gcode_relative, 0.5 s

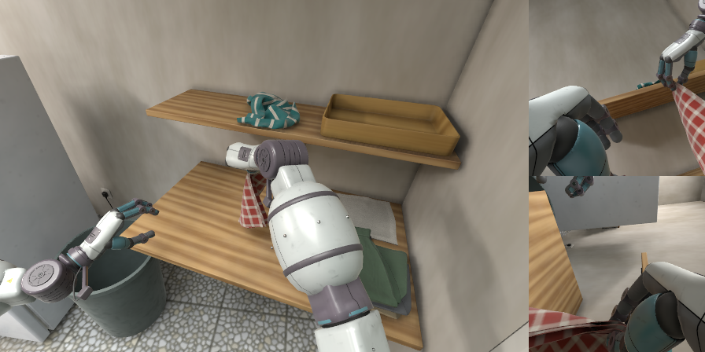R 841 -150 1103, 79 9 -61, 0 99 15, 1, tips 23 49 152, 30 70 154, 6 71 154. L 640 97 953, 82 -35 -45, -49 -4 -87, 49, tips 21 -23 153, 30 -93 154, 6 -93 154. Base. Camera 246 -393 1504, 78 26 -57, 33 -94 2

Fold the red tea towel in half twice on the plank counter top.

T1 G91 G1 X3.4 Y0.9 Z-12.4 A-6.8 B-2.6 C9.9 S0.0
T2 G91 G1 X-3.8 Y28.8 Z-5.5 A9.9 B-1.6 C-4.1 S49.4
